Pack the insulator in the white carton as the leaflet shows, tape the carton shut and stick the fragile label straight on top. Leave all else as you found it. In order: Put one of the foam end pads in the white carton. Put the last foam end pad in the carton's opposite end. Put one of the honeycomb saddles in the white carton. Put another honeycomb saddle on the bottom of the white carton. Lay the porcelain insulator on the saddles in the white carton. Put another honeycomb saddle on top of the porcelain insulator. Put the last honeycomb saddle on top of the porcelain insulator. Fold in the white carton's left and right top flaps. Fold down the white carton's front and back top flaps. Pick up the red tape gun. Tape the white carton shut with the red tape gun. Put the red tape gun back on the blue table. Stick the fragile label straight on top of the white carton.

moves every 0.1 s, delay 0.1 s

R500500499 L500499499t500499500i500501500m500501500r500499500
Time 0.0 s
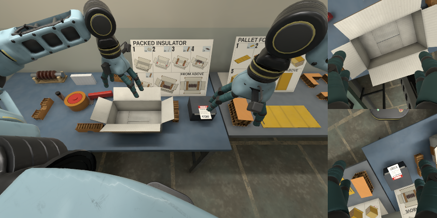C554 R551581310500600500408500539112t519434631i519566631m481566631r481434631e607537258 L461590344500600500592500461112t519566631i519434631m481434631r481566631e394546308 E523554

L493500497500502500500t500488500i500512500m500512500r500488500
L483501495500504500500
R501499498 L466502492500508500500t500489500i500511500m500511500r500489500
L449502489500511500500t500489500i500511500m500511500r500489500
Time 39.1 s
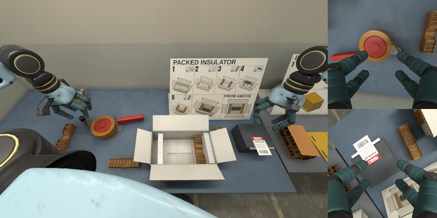C554 R592604314490597478414503552045t519469631i519531631m481531631r481469631e614550251 L412605323510600500400510500045t518531631i519469631m481469631r481531631e379547252 E523554

L430526477500500508500e509498463
L439539479500500507500
L449547483
L462546486500500504500
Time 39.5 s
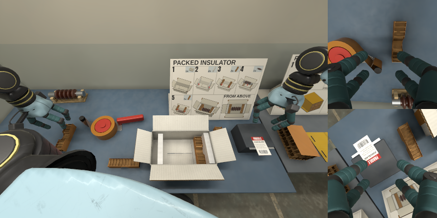C554 R592605314490597478414503552045t519469631i519531631m481531631r481469631e614550252 L391617317503600500400503500045t518531631i519469631m481469631r481531631e381547242 E523554

L474538490
L486524494500500503500
hold
hold
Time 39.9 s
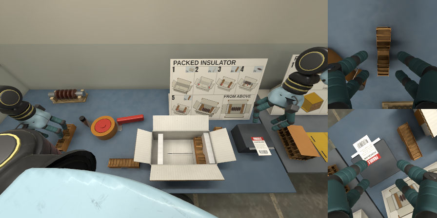C554 R592605314490597478414503552045t519469631i519531631m481531631r481469631e614550252 L385627315501600500400501500045t518531631i519469631m481469631r481531631e381547242 E523554

L500500498
hold
hold
L500509501t500498500i500503500m500503500r500497500
L499519503t500495499i500509498m500508499r500492499
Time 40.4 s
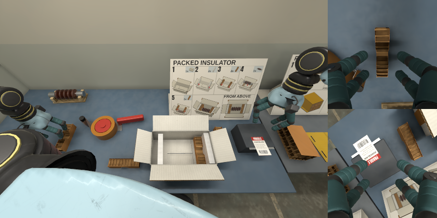C554 R592605314490597478414503552045t519469631i519531631m481531631r481469631e614550252 L385627315500600500400500500045t518531631i519469631m481469631r481531631e381547243 E523554

L499529504t500498500i500503500m500502500r500498500e495508515
L499533505t500495499i500507499m500507499r500493499e495511514
L500531503t500501501i500497501m500498501r500502501e496511513
L500525501t500496501i500504501m500504501r500496501e497508511
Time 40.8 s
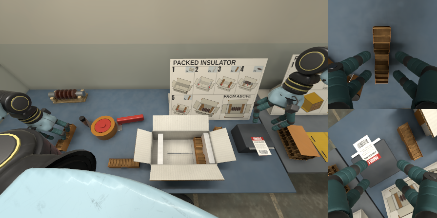C554 R592604314490597478414503552045t519469631i519531631m481531631r481469631e614550251 L384636317500600500400500500035t518526630i519475630m481474630r481526630e380549248 E523554

L500515500t500496501i500504501m500503501r500496501e498504507
Li500505500m500505500e499500505
Lt500494500i500505500m500505500r500495500
Lt500498499i500503499m500503499r500497499
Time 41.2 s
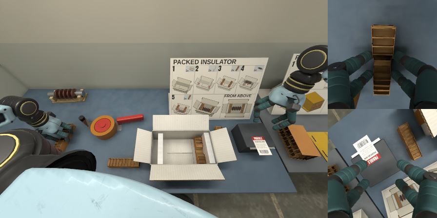C554 R592604314490597478414503552045t519469631i519531631m481531631r481469631e614550251 L384641317500600500400500500028t518523631i519478631m481477631r481522631e379549250 E523554

Lt500495498i500508498m500507498r500493498
L501498499t500494498i500511497m500509497r500491497
L501489498i500510497
L502479498
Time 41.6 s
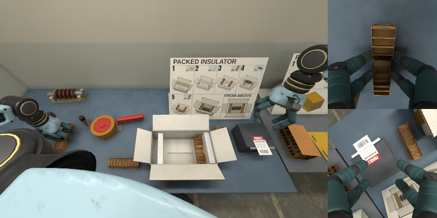C554 R592603314490597478414503552045t519469631i519531631m481531631r481469631e614550251 L384640317500600500400500500025t518521631i519480631m481479631r481521631e379549249 E523554

L509468497501499501500
L518461496501499502500e505493487
L532454495501499504500e505492486
L542449494501500505500e504493487
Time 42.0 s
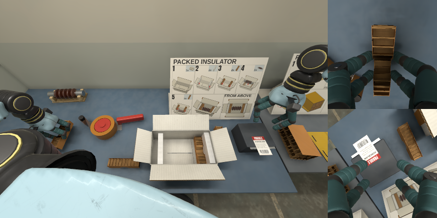C554 R592603314490597478414503552045t519469631i519531631m481531631r481469631e614550252 L388630317499600501400499499025t518521631i519480631m481479631r481521631e381546244 E523554

L546446497502500507500e502494495
L547445504502500507500
L549450517502499507500
L553456529502499507500
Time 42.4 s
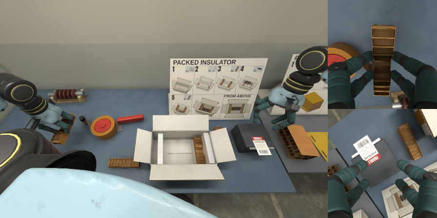C554 R592604314490597478414503552045t519469631i519531631m481531631r481469631e614550252 L402613317491600503400491499025t518521631i519480631m481479631r481521631e380545246 E523554

L564467534502500507500
L574477533502500507500
L580487523502500507500
L581494513502499506500
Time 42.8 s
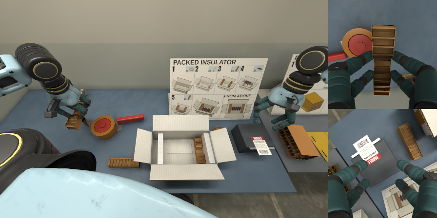C554 R592604314491597478414503552045t519469631i519531631m481531631r481469631e614550252 L420603326483598505401483498025t518521631i519480631m481479631r481521631e378546267 E523554

L581498501503500506500
L579500491503500506500
L577500481503500507500e560523586
L575500473502500506500e571511577
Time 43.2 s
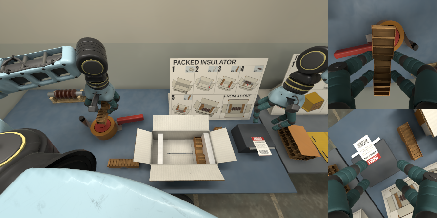C554 R592604314491597478414503552045t519469631i519531631m481531631r481469631e614550251 L446601328475597507403475497025t518521631i519480631m481479631r481521631e388554300 E523554

L573499468502500506500e579494568
Re499502501 L571499464502500506500e587479557
L569499463502500507500e594464544
L569499462502499507500e599455530
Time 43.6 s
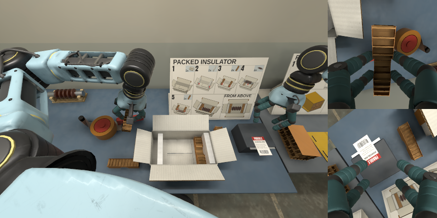C554 R592604314490597478414503552045t519469631i519531631m481531631r481469631e614550251 L473601317466594509406467496025t518521631i519480631m481479631r481521631e421551327 E523554

L568499462502499507500e601448514
L567501463502499506500e600446497
L563506466502499505500e593459486
L556513470502499504500e580481482
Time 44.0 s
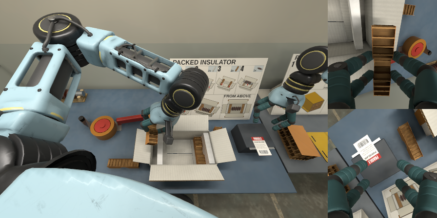C554 R592604314490597478414503552045t519469631i519531631m481531631r481469631e614550251 L495601305458590512409458495025t518521631i519480631m481479631r481521631e454536329 E523554

L540521478501499503500e557500486
L523524487
L509519495
hold
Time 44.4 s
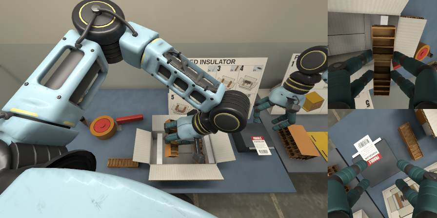C554 R592604314490597478414503552045t519469631i519531631m481531631r481469631e613550251 L507606299453588513411454493025t518521631i519480631m481479631r481521631e468535326 E523554

hold
L499501499
hold
hold
